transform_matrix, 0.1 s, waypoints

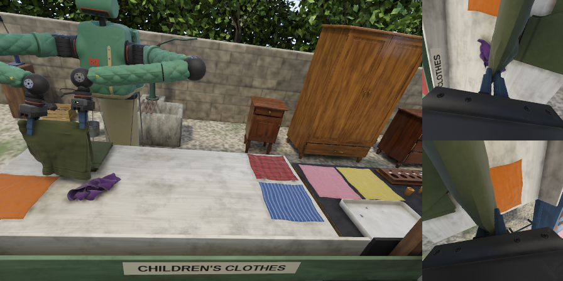R 726 -122 1044, 32 -15 -94, 95 0 32, 10. L 713 90 1084, 33 0 -95, -95 0 -33, 6. Base. Camera 1624 530 1565, -86 13 -48, 8 99 12
right matrix: 0.050 0.946 0.319 0.726 0.989 -0.002 -0.150 -0.122 -0.141 0.323 -0.936 1.044; gripper: 0.010
left matrix: -0.003 -0.946 0.325 0.713 -1.000 0.003 0.000 0.090 -0.001 -0.325 -0.946 1.084; gripper: 0.006
base: 0.000 0.000 0.000

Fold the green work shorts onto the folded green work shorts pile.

right matrix: 0.068 0.898 0.434 0.717 0.988 0.002 -0.158 -0.123 -0.142 0.439 -0.887 1.022; gripper: 0.006
left matrix: 0.002 -0.897 0.443 0.700 -1.000 -0.002 -0.001 0.090 0.002 -0.443 -0.897 1.062; gripper: 0.007
base: 0.000 -0.001 0.000
